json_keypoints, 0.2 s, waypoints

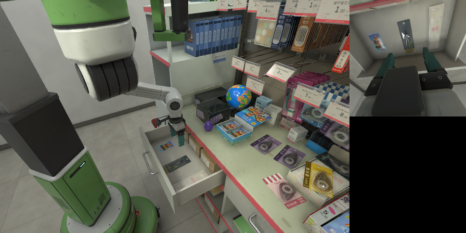R 356 318 879, 0 0 -100, 73 -68 0, 78. Camera 607 -300 1491, -31 76 -57, 94 34 -7
{"arm": {"points": [355.2, 318.6, 998.7, 319.9, 351.7, 878.5, 391.6, 284.9, 878.9]}}

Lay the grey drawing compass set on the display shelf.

{"arm": {"points": [348.6, 315.0, 942.4, 312.4, 347.2, 822.2, 385.8, 282.2, 822.7]}}
